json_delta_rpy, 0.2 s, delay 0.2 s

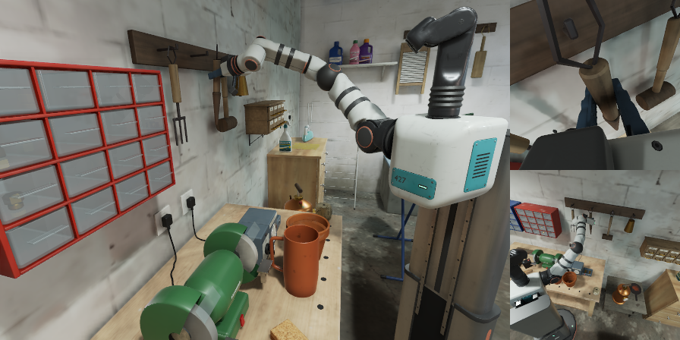R 437 -646 660, 50 -84 -21, -86 -51 0, 26. Camera 688 414 612, -35 -89 -30, -93 37 -4

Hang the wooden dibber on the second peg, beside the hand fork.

{"arm": {"position": {"x": 4.6, "y": -4.5, "z": -1.1}, "rotation": {"roll": 1.8, "pitch": 1.5, "yaw": -0.8}, "grip": 0.00}}
